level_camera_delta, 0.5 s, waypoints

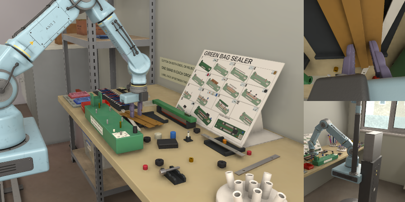R -54 389 1167, -2 100 -1, -78 -2 -63, 25. Base. Camera 417, 0 28 96, 100 0 0

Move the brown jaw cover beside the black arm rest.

R499501500500500500475 B500500500
